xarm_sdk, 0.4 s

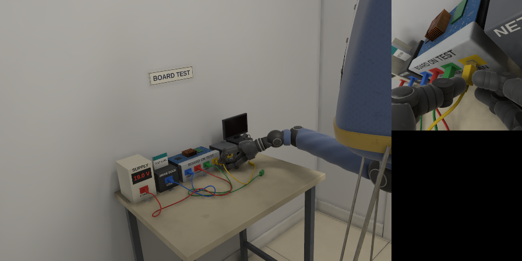R 753 -371 59, 81 47 -35, 4 -64 -76, 8, tips 0 1 170, 15 27 160, -15 36 178. Base. Camera 53 648 585, 60 -74 -29, -79 -60 -10
arm.set_servo_cartesian([753.2, -370.9, 59.2, -114.8, -32.6, -46.1])
arm.set_gripper_position(47)
arm.move_thumb(0.0, 0.7, 169.9)
arm.move_index(15.2, 27.1, 160.0)
arm.move_middle(-15.2, 36.1, 178.2)
base.move(0.0, 0.0, 0.0)

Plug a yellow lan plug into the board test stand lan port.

arm.set_servo_cartesian([753.3, -371.1, 59.2, -114.8, -32.6, -46.2])
arm.set_gripper_position(7)
arm.move_thumb(0.0, -0.3, 169.9)
arm.move_index(15.2, 27.4, 160.2)
arm.move_middle(-15.2, 20.1, 180.2)
